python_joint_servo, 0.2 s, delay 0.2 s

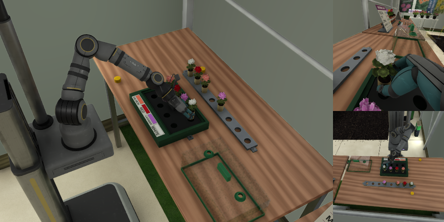R joints -57 49 -66 115 -16 16 138, 544 -110 81, 65 -9 -76, -14 -99 0, 22, tips 13 20 105, 17 54 106, 3 55 105. Torso joints 531. Base. Camera -7 -993 1116, 31 64 -70, 90 -44 -1
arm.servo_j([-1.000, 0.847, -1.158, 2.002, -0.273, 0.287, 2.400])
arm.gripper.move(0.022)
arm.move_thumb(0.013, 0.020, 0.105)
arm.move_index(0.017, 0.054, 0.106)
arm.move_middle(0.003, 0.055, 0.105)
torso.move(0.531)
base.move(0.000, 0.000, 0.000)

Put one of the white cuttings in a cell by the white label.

arm.servo_j([-1.001, 0.851, -1.155, 2.002, -0.271, 0.288, 2.403])
arm.gripper.move(0.006)
arm.move_thumb(0.012, 0.025, 0.104)
arm.move_index(0.017, 0.050, 0.105)
arm.move_middle(0.003, 0.054, 0.105)
